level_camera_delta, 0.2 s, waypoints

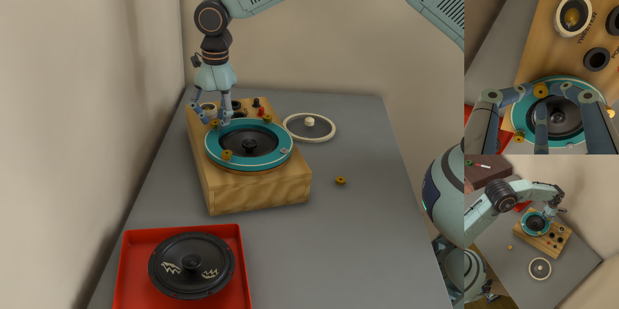R -35 542 921, 0 100 0, 100 0 8, 32, tips 0 -25 147, 20 12 146, -21 11 147. Base. Camera 688, 0 58 82, 100 -1 0

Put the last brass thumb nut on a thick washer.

R530483494500465500502t500499500i501500500m499501500 B500500500
